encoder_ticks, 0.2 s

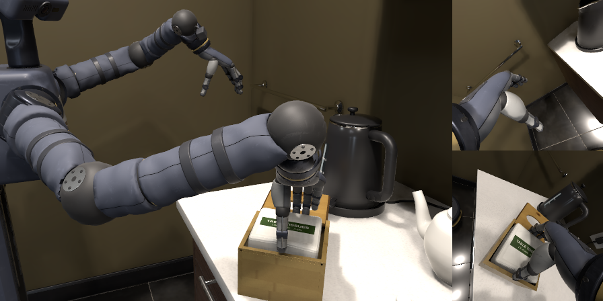R joints 57 69 -18 54 93 -105 -71, 478 -595 1015, 0 0 -100, 59 81 1, 96, tips 15 -10 123, 21 104 124, 4 104 124, -13 103 121, -28 100 105. L joints 106 12 -77 85 69 -97 69, 573 -22 1151, 0 0 -100, -100 0 0, 96, tips 15 12 123, 21 -106 124, 4 -106 125, -13 -107 122, -28 -104 102. Torso joints 650. Camera 192 -1070 1328, 33 89 -31, 94 -35 0
2692,2830,1845,2664,3104,855,1244,96,15,-10,123,21,104,124,4,104,124,-13,103,121,-28,100,105,3258,2185,1177,3010,2833,950,2832,96,15,12,123,21,-106,124,4,-106,125,-13,-107,122,-28,-104,102,650

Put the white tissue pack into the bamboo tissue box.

2693,2830,1844,2663,3103,855,1244,96,15,-18,120,21,112,121,4,112,123,-12,112,119,-28,109,99,3258,2185,1177,3010,2833,950,2832,96,15,12,123,21,-106,124,4,-106,125,-13,-107,122,-28,-104,102,650
